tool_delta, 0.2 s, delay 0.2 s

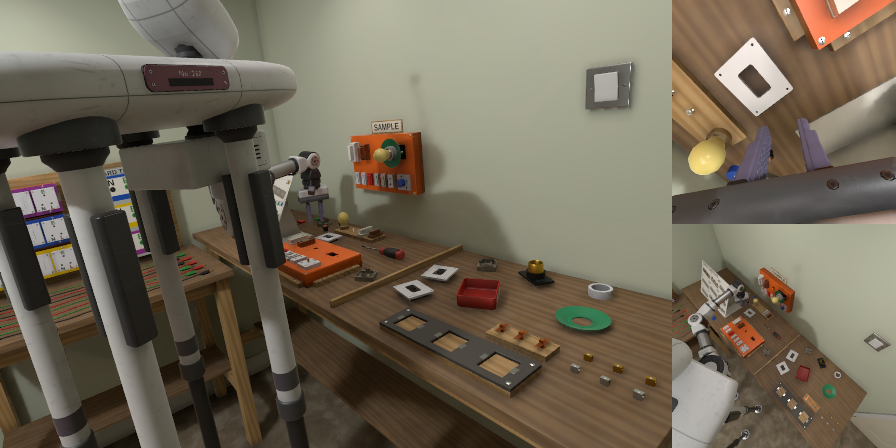R -126 379 1517, -3 100 9, -96 0 -27, 32. Base. Camera 465, -3 26 96, 99 13 0

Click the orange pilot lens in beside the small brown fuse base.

R423451516498495481500 B500500500
